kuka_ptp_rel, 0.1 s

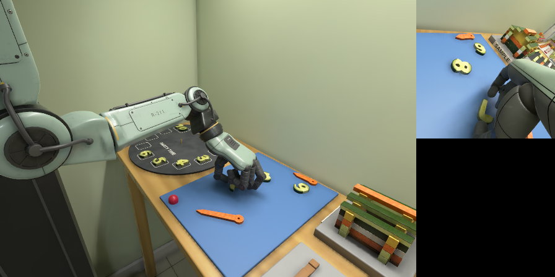R joints -68 -6 97 -37 -83 78, 336 310 876, 2 -1 -100, 99 -15 2, 31, tips 21 21 131, 22 91 132, 8 52 89, -13 48 80. Torso joints 827. Base. Camera 415 -185 1270, -28 85 -44, 95 32 0

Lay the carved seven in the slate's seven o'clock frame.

PTP_REL {A1 0.03, A2 0.07, A3 -0.55, A4 -0.03, A5 0.40, A6 0.27}
GRIP(31.6)
